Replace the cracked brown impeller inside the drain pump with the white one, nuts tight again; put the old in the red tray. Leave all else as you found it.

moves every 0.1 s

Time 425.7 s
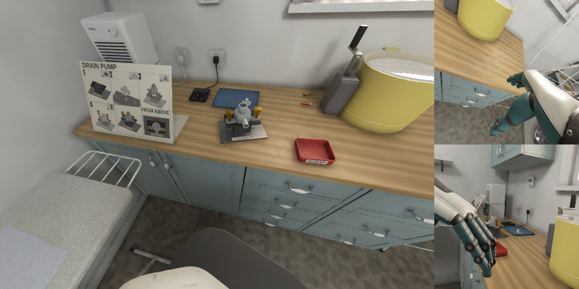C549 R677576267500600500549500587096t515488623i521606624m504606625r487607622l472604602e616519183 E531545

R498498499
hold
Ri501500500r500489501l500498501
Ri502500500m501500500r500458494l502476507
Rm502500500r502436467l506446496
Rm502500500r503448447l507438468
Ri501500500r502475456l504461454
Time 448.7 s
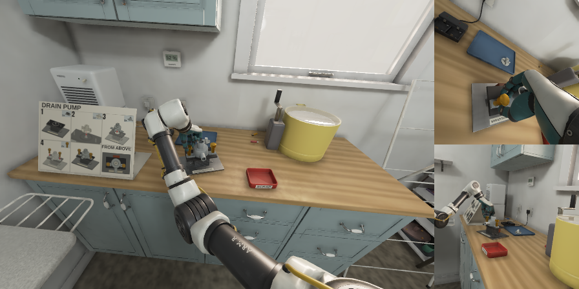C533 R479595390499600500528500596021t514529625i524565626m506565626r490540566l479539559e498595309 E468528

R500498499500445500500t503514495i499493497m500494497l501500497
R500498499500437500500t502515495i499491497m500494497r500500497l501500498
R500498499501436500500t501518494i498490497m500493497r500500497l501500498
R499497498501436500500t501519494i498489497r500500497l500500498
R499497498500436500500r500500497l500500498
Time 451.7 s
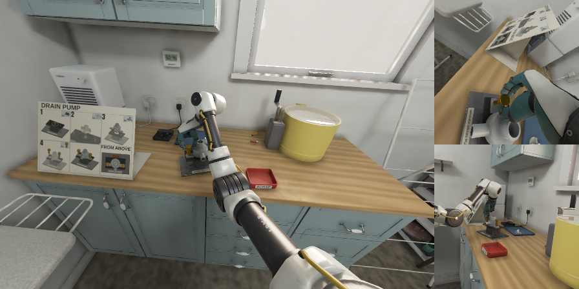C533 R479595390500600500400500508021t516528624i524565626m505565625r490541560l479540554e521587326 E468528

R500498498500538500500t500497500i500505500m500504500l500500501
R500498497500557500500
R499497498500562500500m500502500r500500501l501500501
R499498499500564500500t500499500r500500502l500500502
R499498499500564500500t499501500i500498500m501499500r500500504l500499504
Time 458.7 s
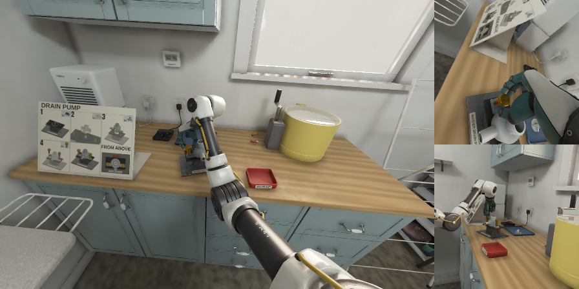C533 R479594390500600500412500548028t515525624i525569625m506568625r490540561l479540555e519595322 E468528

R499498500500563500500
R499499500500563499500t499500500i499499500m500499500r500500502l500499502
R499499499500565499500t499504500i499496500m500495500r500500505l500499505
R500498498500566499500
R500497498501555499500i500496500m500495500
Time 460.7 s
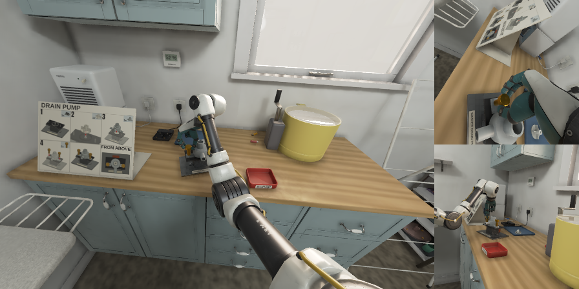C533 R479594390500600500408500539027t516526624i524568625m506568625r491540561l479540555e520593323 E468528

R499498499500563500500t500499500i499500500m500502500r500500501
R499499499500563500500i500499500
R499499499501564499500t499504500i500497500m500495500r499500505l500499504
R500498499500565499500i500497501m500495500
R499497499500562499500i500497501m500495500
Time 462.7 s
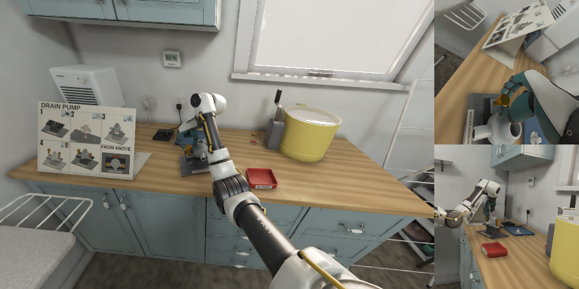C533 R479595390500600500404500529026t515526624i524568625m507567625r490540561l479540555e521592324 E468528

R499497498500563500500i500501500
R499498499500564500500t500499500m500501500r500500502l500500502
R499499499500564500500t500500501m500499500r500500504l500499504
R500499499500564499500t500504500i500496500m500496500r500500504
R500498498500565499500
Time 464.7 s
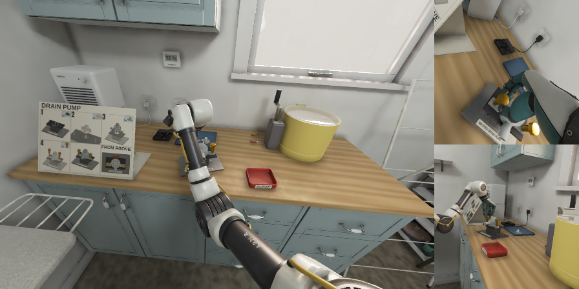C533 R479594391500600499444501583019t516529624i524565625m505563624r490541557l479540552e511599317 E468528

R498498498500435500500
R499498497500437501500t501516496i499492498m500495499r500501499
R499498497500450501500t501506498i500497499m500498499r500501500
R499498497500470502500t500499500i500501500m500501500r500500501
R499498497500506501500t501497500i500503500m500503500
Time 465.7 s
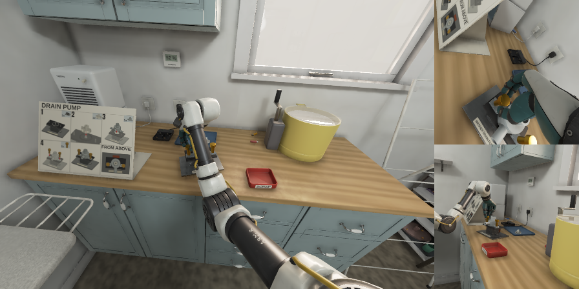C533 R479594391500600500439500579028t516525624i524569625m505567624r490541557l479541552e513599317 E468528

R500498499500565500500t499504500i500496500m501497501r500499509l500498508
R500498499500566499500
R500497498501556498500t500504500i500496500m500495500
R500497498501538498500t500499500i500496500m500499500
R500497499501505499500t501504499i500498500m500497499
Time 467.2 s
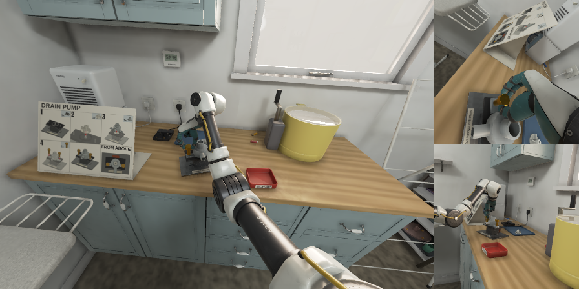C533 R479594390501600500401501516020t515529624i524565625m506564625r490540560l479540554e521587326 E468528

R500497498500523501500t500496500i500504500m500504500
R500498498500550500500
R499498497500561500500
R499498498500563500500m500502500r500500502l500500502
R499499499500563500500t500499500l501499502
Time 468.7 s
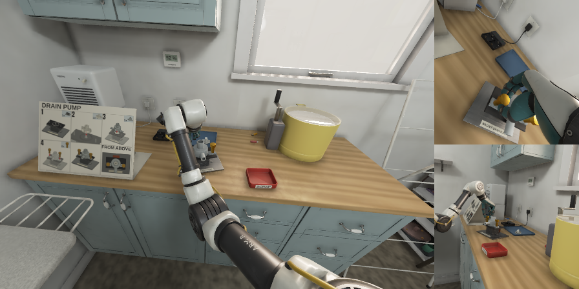C533 R479594391500600500463500593020t516529624i523565625m506564625r490540563l479539557e508599314 E468528

R499497499500436500500r500500497l501500498
R499497498500435500500r500500497l500500498
R499497498500436501500t500515495i499493498m500493497
R500497498500449501500t500506498i500498499m500497499r500501500l500501500
R500497498500470501500t501499500i500501500m500501500r500500502l500500501
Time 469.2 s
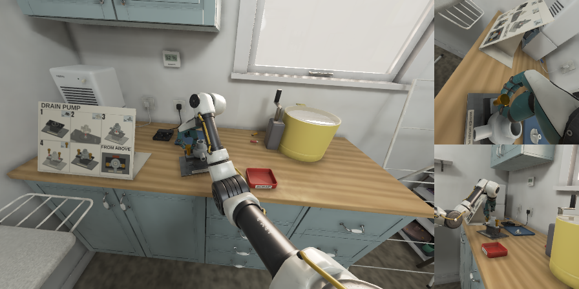C533 R479594390501600500401501516020t516529624i524565625m507564625r491540559l479539554e521589325 E468528

R499497497500506501500t500497500i500503500m500503500
R500498498500538500500t500497500i500504500m500504500
R500498497500557500500i500503500
R499498498500562501500i500501500
R499498499500564501500t500499500m500502500r500500502l500500502
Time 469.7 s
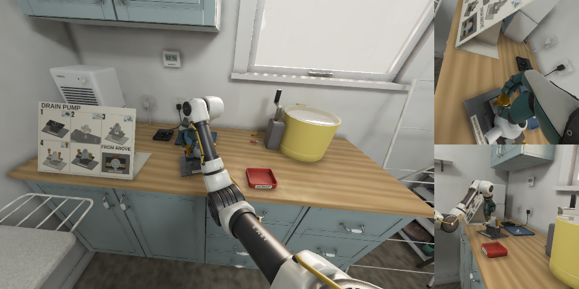C533 R479594390500600500424500565028t516526624i524569625m506568625r491540561l479539555e516597320 E468528

R499499499500564500500t499500500i500500501m500499500r499500504l500500504
R500499499500564499500t499504500i500497500m500495500r499500505l500500504
R500498498500565499500i500496500m500495500l500500503
R500497499501555498500i500495500m500495500
R499497499501538498500t500498500i499496500m499500500
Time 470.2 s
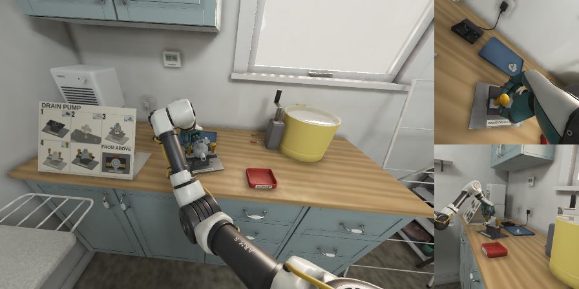C533 R479594390498600499510501599023t515528624i524566625m507565625r490540566l478539559e499596310 E468528

R499497499500505499500t501504499i499499499m500498499
R500498499500470500500t502512497i499497499m500495498r500501498l501500498
R501497498500445500500t502518496i499493498m500492497r500500497
R501497498501437499500t501513497i499494499m500494498l501500497
R500496499501436500500t500514496i499492498m500492497r500500497
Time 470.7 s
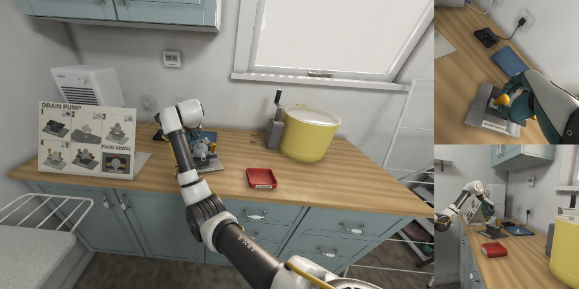C533 R479594391500600500473500596020t516529624i524565625m506564625r490540564l479539558e506599313 E468528

R499496499500437500500t500516495m499491496r500500497l501500497
R499496499500437500500t500517494i499491497r500500497
R499496498500436500500r500500497l500500498
R500496498500446501500r500501497l500500498
R500495498500468502500t500517495l500500498
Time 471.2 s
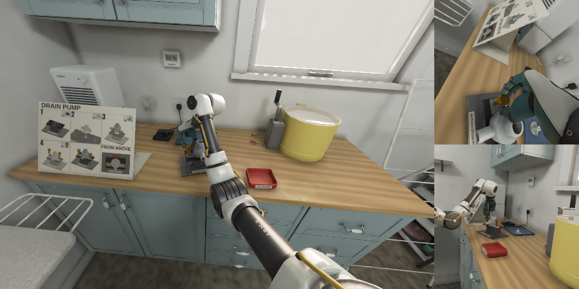C533 R479594390501600500404501526019t515529624i524564625m505564625r490540560l479539554e520590325 E468528

hold
R500497498500498501500r500501498l500501498
hold
hold
R499487499r500501499l500501499
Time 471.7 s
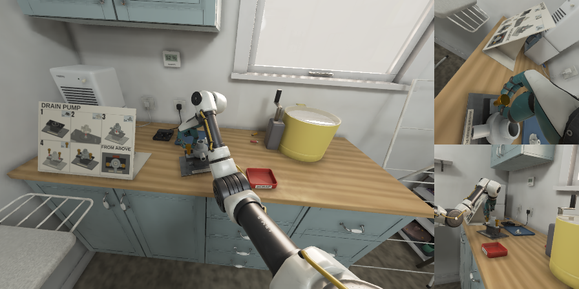C533 R479593390500600500401500516019t514529624i524564625m505564625r490541557l478540552e521588326 E468528

R496477498500502500500
R481473495500509500500
R464481491500517500500r499501499l500501500
R455498490500521500500
R458516491500520500500
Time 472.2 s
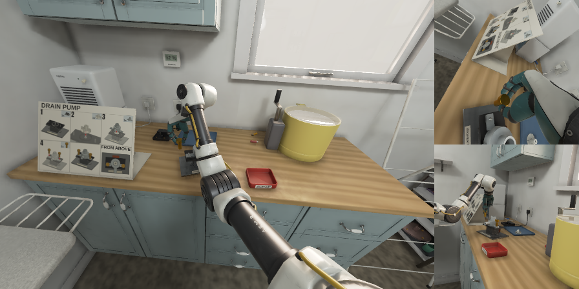C533 R468586388499600500406500534019t514529624i524564625m505564625r490542556l478542551e511585323 E468528

R471536494500515500500
R485547496501508500500
R494550497501504500500
R498546498
R498534498
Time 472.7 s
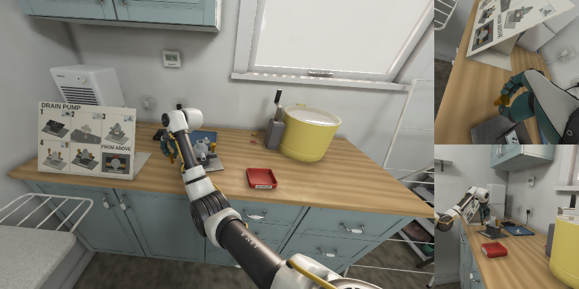C533 R460607387499600500412499548019t514529624i524564625m505564625r489543556l478542551e507598314 E468528

R499524498t500513496i499494498m500493497
R499511498t500504499i500498499m500498499
R500504498t500499500i500501500m500501500
Rt500497500i500503500m500503500
Rt500495500i500505500m500505500
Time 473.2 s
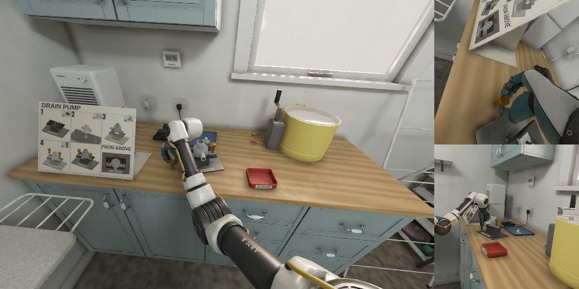C533 R460614387499600500412499548023t514527624i524566625m505566625r489543556l478542551e508602312 E468528

Rt501493500i500508500m500508500r500500503l501498503
Rt501495500i500505500m501506500r500499504l500499503
Rr500498507l501498505
Rr500499504l500499503
Rr500500504l500500502
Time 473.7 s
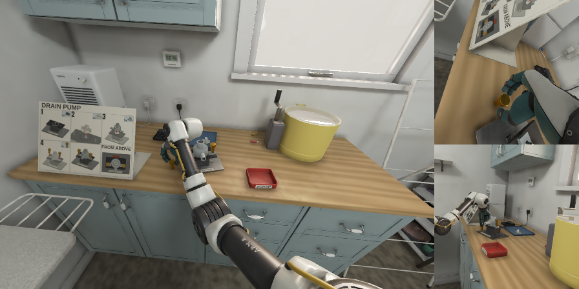C533 R460614387499600500412499548036t515521624i524572625m506573625r490541562l478540556e508602312 E468528

Ri500501501r500500502l500500502
Rr500500502
Rr500500502
Rl501500502
R500492499
R500481499r500499501
R501466499500502500500l500499501
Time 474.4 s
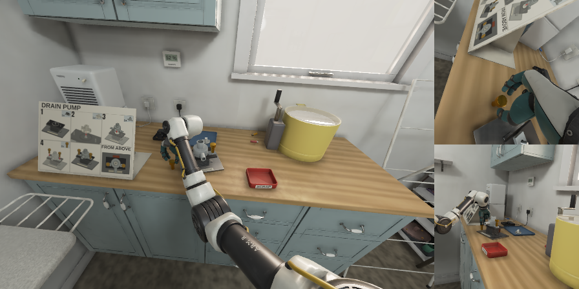C533 R460610387499600500412499548037t515521624i524573626m506573625r490541566l479540559e508600313 E468528

R505453500500506499500
R512448501500513500500
R521449503500523500500
R528460505500531500500
R532471507500535500500
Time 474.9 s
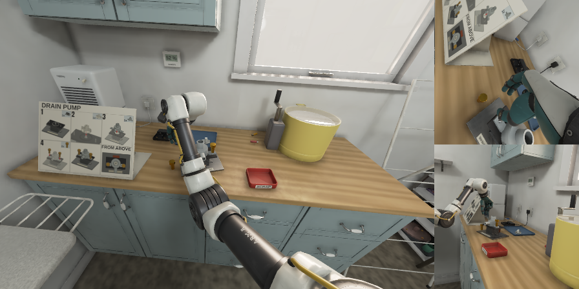C533 R469589389499600500433499575037t515521624i524573626m506573625r490540566l478539560e506592317 E468528

R533482507500537500500
R534489507500537499500
R533493507500537499500
R534496507500538499500
R534498507500538499500
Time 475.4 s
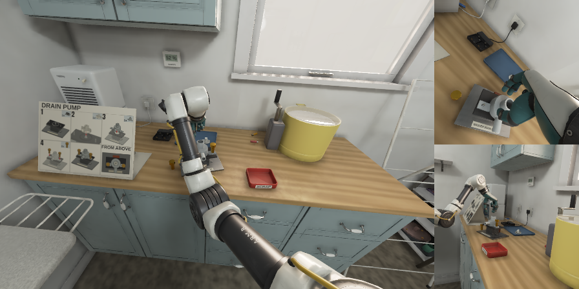C533 R485584394499600500490500600037t515521624i524573626m506573625r490540566l478539560e506592317 E468528

R534499507500538499500
R534499507500537499500
R534499507500537500500
R533499507500536500500
R529499506500532499500
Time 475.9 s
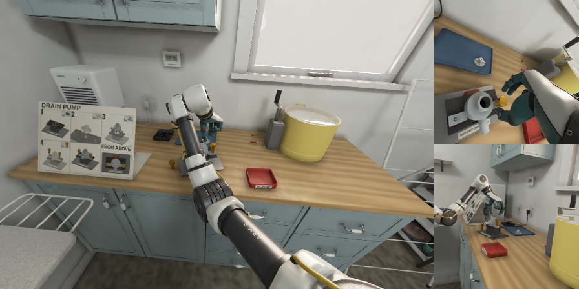C533 R501585398499600500551500586037t515521624i524573626m506573625r490540566l478539560e508590319 E468528

R521498504500524499500
R510498501
hold
R500498498
hold
R500500498500501500500
R500508498500508500500
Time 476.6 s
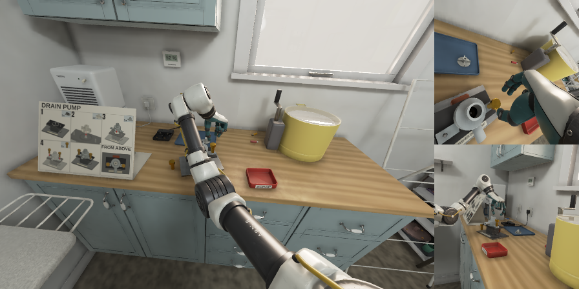C533 R506585399500600500564500577037t515521624i524573626m506573625r490540566l478539560e509587321 E468528

R499518498500515500500t500505501i500494500m500495501
R499524498500514500500t500509501m500490501
R499524498500509500500t500511500i500493499m500489500
R500515498t500505500i500493500m500494500
Rt500500499
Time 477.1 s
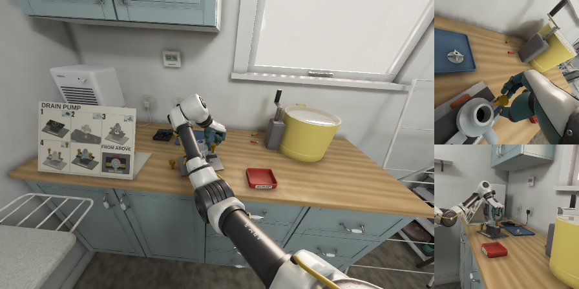C533 R506595399500600500576500565022t515528625i524566625m506564626r490540566l478539560e509591319 E468528

R500500499t500502499i499500500m500498499
Rt501508498i499499499m500495498r500500499l501501499
Rt501515496i499497498m500494497r500500497l501501497
Rt502517495i499494498m500493497
Rt502517495i499494498m499492497r500500497l501500497
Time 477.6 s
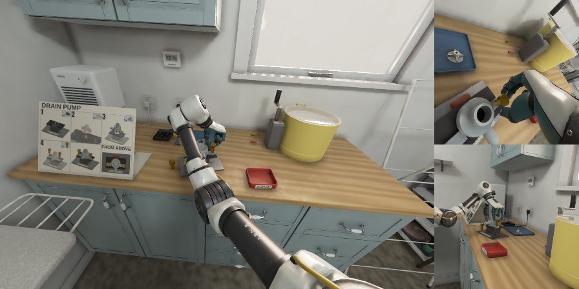C533 R506595399500600500576500565020t515529624i524565625m507563625r490540563l479540557e509591320 E468528

Rr500500497l501500498
Rl501500498
Rr500500497l500500498
hold
R500498499500489500500t502523493i499491497m500489496r500501497l500500498
R500499499500469500500t503525492i499489497m500488495l500501498
R500499499500451500500t503525491r500501498
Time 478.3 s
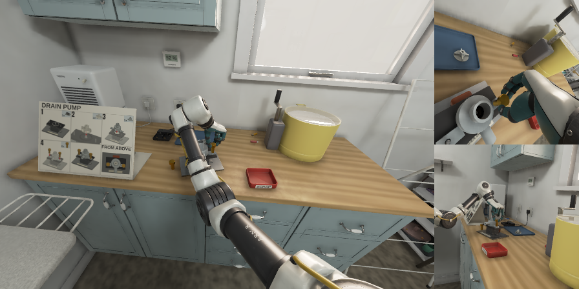C533 R506595399499600500564501577019t515529624i524564625m506563625r490541558l479540553e511594319 E468528

R500499499501445500500r500501498l500501498
R500499499501444500500t502525491
R500499499500443500500r500501499l500501499
R499499499500443500500
R499499499500443500500
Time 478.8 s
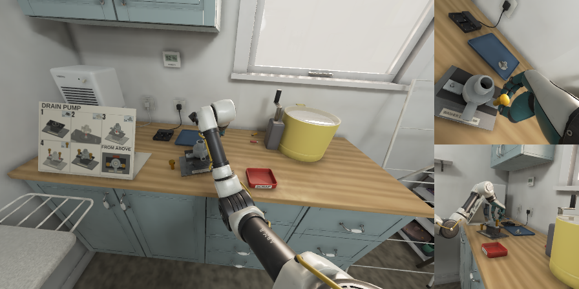C533 R506595399500600500475501597019t515529624i524564625m506563625r490542557l478541551e528601321 E468528

R499499498500443500500r500501499
R499499498500443501500
R499499498500455501500
R500499498500475501500
hold
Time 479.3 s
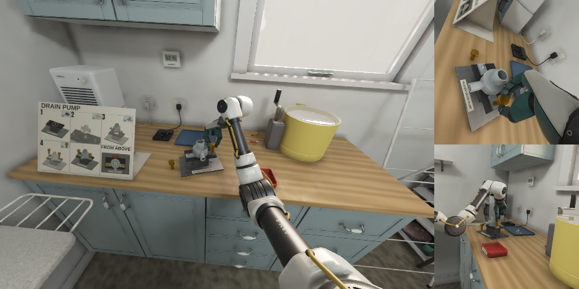C533 R505595399500600500414500551019t515529624i524564625m506563625r490543556l478542551e541594327 E468528

hold
hold
R499499498500502500500t501513497i499494499m500493498
R499499498500508500500t501500500i500499500m500499500
R499499498499527500500t500498500i500502500m500502500
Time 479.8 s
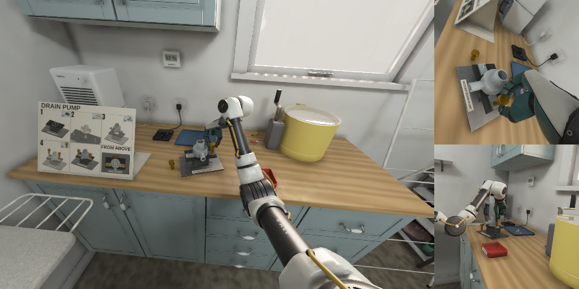C533 R505595399500600501415500553020t514528624i524564626m506564626r490543556l478542551e542595327 E468528

R500500498499547500500t501496500i500504500m500504500
R500499498500559500500t501496500i500505500m500504500
R499498498500562500500
R499497498500562500500i500501500m500503500r500500503l501498502
R499498499500562499500t500502500i499498500m500499500r500498509l500498505
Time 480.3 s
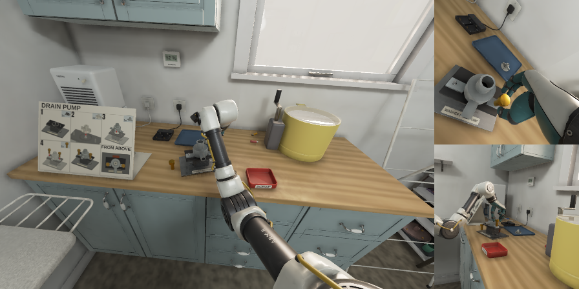C533 R505595399499600499489501599030t515524624i524570625m506568626r490542556l478541551e526602320 E468528

R500497499500564499500t500506500i499494500m500494499r500498510l501498508
R500497498500566499500
R500497498501555498500t500502500i500494500m500494500
R499497498501536498500t501505499i500498499m500499499
R500497498500502499500t502513497i499495498m500495498r500500497l500500498
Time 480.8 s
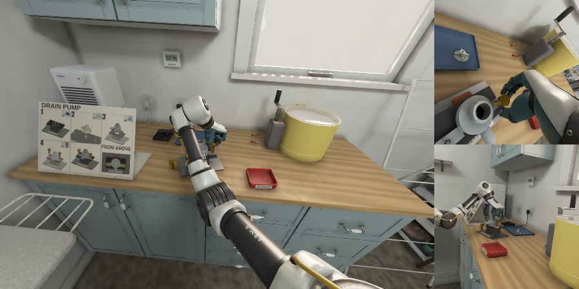C533 R506595399500600500572500569022t514526625i524564626m506564626r490540566l479539559e510592319 E468528

R500497498500467500500t503520494i499493497m500492496
R500497499500444500500t503519494i499491497l501500497
R500497499501435500500t502520494i499490497m499490496r500500497l501501497
R500497499501435500500
R500497499501437500500r500500497l500500498
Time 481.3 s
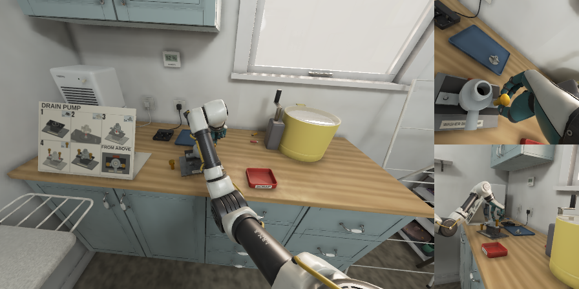C533 R506596399500600500499500600019t516529624i524564625m506563625r490540562l479540555e523601320 E468528

R499497499500439500500r500500497l500500498
R499497498500440501500
R499497498500444501500t500513496i499493498m500495498
R500497498500459502500t500503500i500498500m500499500r500500501l500500501
R499497498500482501500t500498500i500502500m500501500
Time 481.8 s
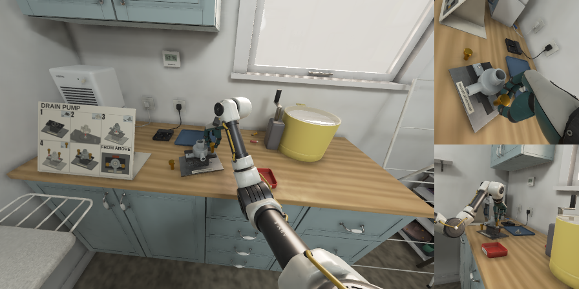C533 R505595399501600500419500559020t516528624i524565625m505563625r491540559l479540553e541596326 E468528

R499497498500516501500t500496500i500504500m500503500
R499498498500545500500t500496500i500504500m500504500r500500501
R500498498500559500500
R500498498500562500500i500501500m500503500r500500501l500500501
R500498499500562500500r500500502l500500502
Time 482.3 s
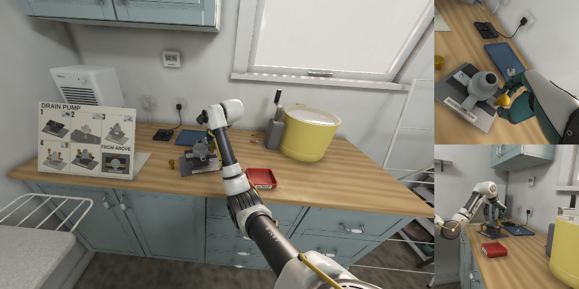C533 R505595399500600500469500595029t516524625i524569625m505568625r491540561l479540554e530602322 E468528

R499498499500564500500t499505500i499496500m501496500r499500505l500499505
R499498499500565499500t499507500i499495500
R499498498500565499500m501495500
R500497498500552498500t500503500i500499500m500499500r500500501
R500497498500533498500t502510497i500496499m500496498r500500499l500500499
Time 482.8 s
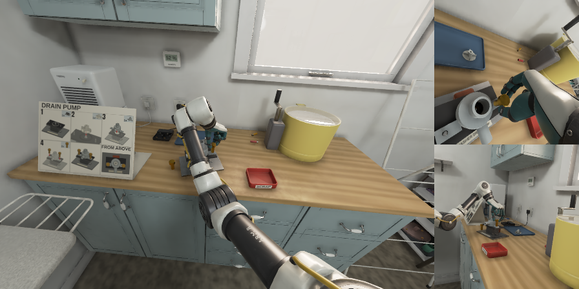C533 R506595399499600500565501576023t514527625i524565626m506565626r490540566l478539559e511594319 E468528

R500498499500498499500t503517495i499493498m499492497r500500497l501500497
R500498499500463500500t504521493i499491497m499491496
R501498499501441500500r500500497l501501497
R501497499501434500500t503521493i498490497m500491496r500500497l501501497
R500497499501435500500i498490497m500491497
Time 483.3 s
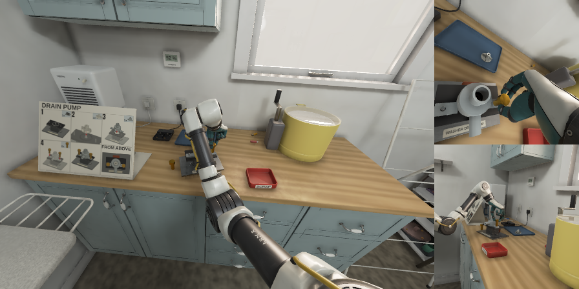C533 R506595399500600499517501599019t516529624i524565625m505563625r490540562l479540555e519600319 E468528

R499497499501437500500r500500497l500500498
R499497499500438500500t501520493i499489497m500492497r500501497l500500498
R499497499500439500500
R499497498500446501500t500511497i499494498m500495498r500500499
R499497498500461502500t500501500i499500500m500499500r500499502l500500501
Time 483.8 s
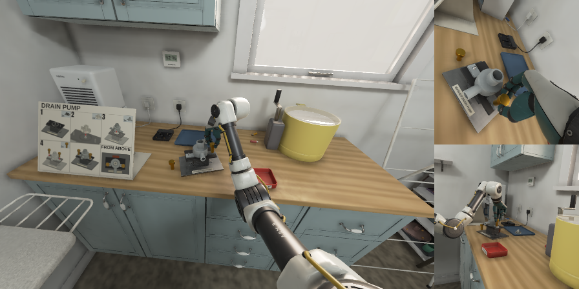C533 R505595399501600500425501566019t516529624i524565625m506563625r490541558l479540553e539597326 E468528

R499497498500488501500t500498500i499502500m500502500
R499498498500523501500t500496500i500504500m500504500
R499498498500549500500t500496500i500504500m500504500
R499498498500560500500m500503500
R500498498500561500500i500501500m500503500r500500502l500500502
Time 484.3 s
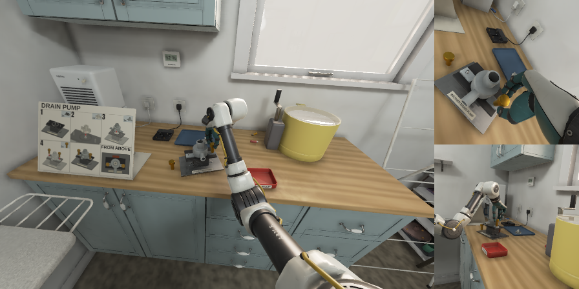C533 R505595399500600499454500589029t516524625i523569625m505567625r490540560l478540554e533600323 E468528

R500498498500563500500l501499503
R500498499500564499500t499507500i500495500m501496500r500501505l501499505
R499498499500565498500t499506500m501496500
R499498498500563498500t499506500i500495500m501496500l500500503
R500497498501548498500t500501499i500495500m500496500r500500501
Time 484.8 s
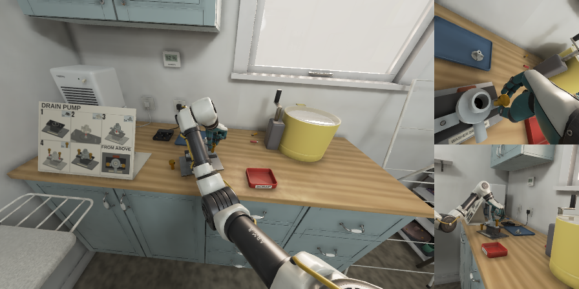C533 R505595399499600499555501584023t514527625i523566626m506566625r490540566l479539559e513596319 E468528

R500497499501527499500t502508498i500497499m500497499l500501500
R500498499500490499500t503516495i499494498m499493497r500500497l500500498
R500498498500458500500t503523493i499493497m499492496l501500497
R501497498500439500500i499492497r500500497l501500497
R501497499501434500500i499491497r500500497l501501497
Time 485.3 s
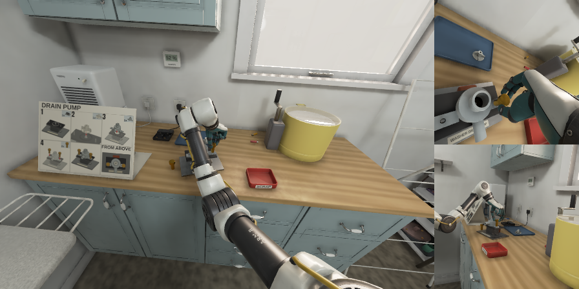C533 R506595399500600499533501594020t515529624i524565625m506564625r490540563l479539557e516599319 E468528

R500497499501436500500t501520494r500500497
R500497499501438500500l500500498
R500497499500439500500r500500497l500500498
R500497499500439501500t500519494
R500497499500449501500t500509498i499496499m500496499r500500499
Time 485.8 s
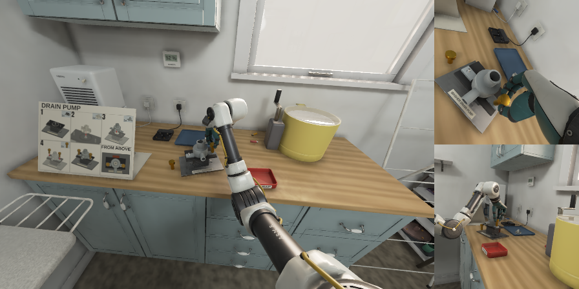C533 R505595399501600500435501576019t516529624i524565625m506564624r490540559l479540553e537599325 E468528

R500497499500465502500t500499500i500501500m500501500r500500502l500500501
R499497498500496501500t500497500i500502500m500502500r500500502
R499498498500529501500t500496500i500504500m500504500
R499498498500552500500
R499498498500560500500i500501500
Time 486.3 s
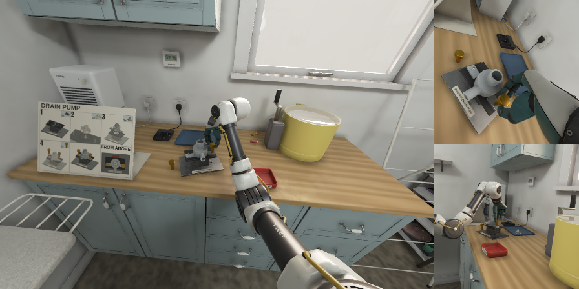C533 R505595399500600500440500580027t516525624i524569625m506567625r491540560l479540554e537599324 E468528

R499498498500562500500t500499500i500501500m500502500r500500502l500500502
R500498499500563500500r500500503l500499504
R500498499500564499500t499506500i500496500m501496500r500500505l500499505
R500498498500565499500t499506500m501496500
R499498498500561498500m501496500
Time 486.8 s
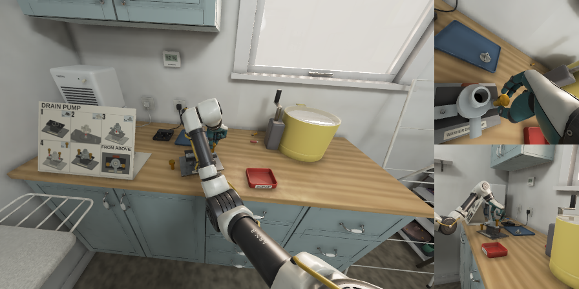C533 R506595399498600500540501592024t514527625i524566625m506566625r491540565l478539559e515598319 E468528

R499497499500545498500t501499499i500496500m500496500
R499497499500527499500t502506499i499498500m500499500
R500498498500512499500t502514496i499496499m499495498r499500498l501501498
Rt503522494i499494498m499493497r500500497
R500498498t502518495l501500497
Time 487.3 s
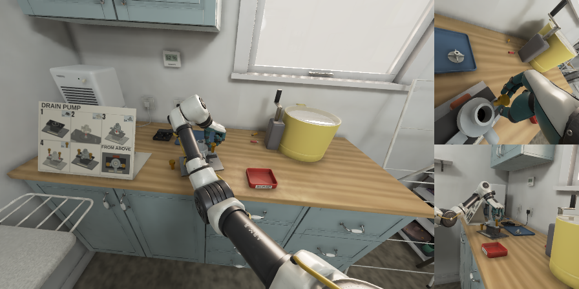C533 R505595399500600500576500565020t515529624i524565625m506565625r490540564l479540558e509591319 E468528

Rt501516495r500500497l501500497
Rt501515496r500500497
R501498499500483500500t501514496i499494498m500494497l500500498
R501498499500459501500t501516495i499493498m500493497r500500497l500500498
R502498499500441501500t501519494m500492497l500500498
